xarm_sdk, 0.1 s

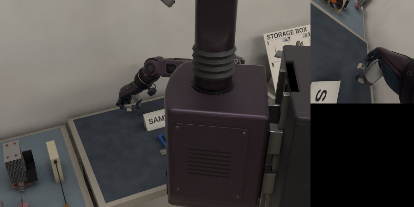R 375 -543 48, 5 -11 -99, 99 14 4, 6, tips 15 25 90, 15 51 92, 5 37 57, -8 35 51, -18 34 46. Base. Camera 16 530 758, 20 -83 -52, -98 -21 -4
arm.set_servo_cartesian([374.6, -543.4, 48.1, 178.0, 6.9, 98.0])
arm.set_gripper_position(67)
arm.move_thumb(14.7, 25.0, 90.4)
arm.move_index(14.9, 51.1, 91.8)
arm.move_middle(5.1, 36.7, 56.6)
arm.move_ring(-8.0, 34.8, 50.7)
arm.move_little(-18.0, 33.8, 45.6)
base.move(0.0, 0.0, 0.0)

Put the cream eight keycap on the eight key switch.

arm.set_servo_cartesian([331.3, -518.1, 59.7, 178.0, 6.9, 84.5])
arm.set_gripper_position(0)
arm.move_thumb(15.3, 27.5, 88.8)
arm.move_index(15.7, 47.6, 90.0)
arm.move_middle(5.1, 36.7, 57.0)
arm.move_ring(-8.1, 34.9, 50.6)
arm.move_little(-17.8, 33.8, 46.1)
base.move(0.1, 0.0, 0.0)
